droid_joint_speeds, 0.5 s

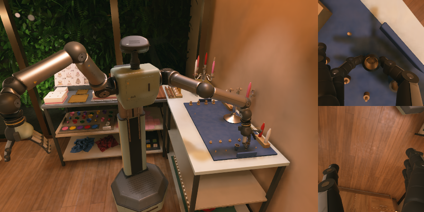R joints 149 17 121 83 40 60 67, 439 -631 360, 0 0 -100, 0 100 0, 126, tips 0 -75 145, 23 74 147, 0 74 147, -23 74 147. L joints 93 9 113 67 59 1 -57, 594 601 59, 23 13 -97, 37 -93 -4, 25, tips 0 23 145, 23 -88 140, 0 -20 146, -23 -89 139. Torso joints 778. Base. Camera 1221 -414 914, -78 40 -48, 45 89 1

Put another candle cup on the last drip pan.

[0.00, 0.00, 0.00, 0.00, 0.00, 0.00, 0.00, 0.00, 0.000, 0.000, 0.000, 0.000, 0.000, 0.000, 0.000, 0.000, 0.000, 0.000, 0.000, 0.000, 0.35, -0.25, -0.15, 0.49, 0.11, 0.17, 0.17, 0.92, 0.000, 0.000, 0.000, 0.000, 0.008, 0.004, 0.000, 0.000, 0.000, 0.000, 0.019, 0.010, -0.001, 0.000, 0.000, 0.000]
